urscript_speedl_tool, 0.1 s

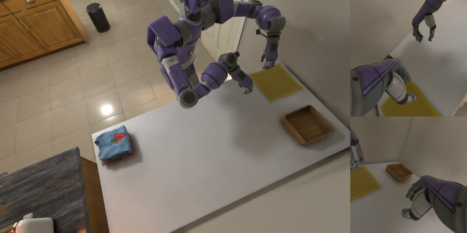R 331 845 621, 20 98 5, 70 -10 -70, 31, tips 15 24 124, 21 70 125, 4 70 126, -12 70 121. L 471 830 784, 0 99 14, -5 -14 99, 37, tips 15 -21 124, 21 -73 125, 4 -73 125, -13 -74 122. Base. Camera 1833, -8 88 47, 100 9 0

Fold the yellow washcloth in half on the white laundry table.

speedl(in_tool([0.000, 0.000, 0.000, 0.00, 0.00, 0.00]), a=5) # right
rq_move(171) # right
set_thumb([0.000, 0.000, 0.000]) # right
set_index([0.000, 0.000, 0.000]) # right
set_middle([0.000, 0.000, 0.000]) # right
set_ring([0.000, 0.000, 0.000]) # right
speedl(in_tool([0.000, 0.000, 0.000, 0.00, 0.00, 0.00]), a=5) # left
rq_move(155) # left
set_thumb([0.000, 0.000, 0.000]) # left
set_index([0.000, 0.000, 0.000]) # left
set_middle([0.000, 0.000, 0.000]) # left
set_ring([0.000, 0.000, 0.000]) # left
set_base([0.047, 0.130, 0.26])
